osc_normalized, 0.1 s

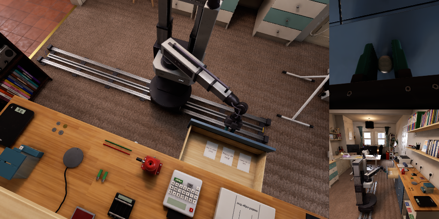R 422 524 64, 65 -1 -76, 2 100 0, 26. Base. Camera 827 221 1094, -36 -12 -92, -36 93 2

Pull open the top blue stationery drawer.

[-0.043, 0.001, 0.000, 0.000, 0.000, 0.000, 1.00, 0.000, 0.000, 0.000]
